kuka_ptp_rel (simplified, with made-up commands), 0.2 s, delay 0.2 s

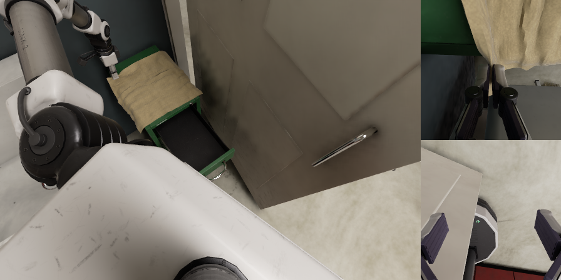R joints 113 0 94 0 -19 0, 563 -248 763, 0 0 -100, 0 -100 0, 96. L joints 107 66 69 -43 -37 -45, 338 733 693, -14 6 -99, -30 -95 -1, 3. Torso joints 634. Camera 101 37 1421, 30 23 -93, 60 -80 0

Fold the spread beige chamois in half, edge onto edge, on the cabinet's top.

R: PTP_REL {A1 -0.04, A2 0.02, A3 -0.06, A4 0.00, A5 -0.03, A6 -0.02}
L: PTP_REL {A1 6.91, A2 0.35, A3 8.02, A4 -9.14, A5 -8.70, A6 10.75}
L: GRIP(6.5)
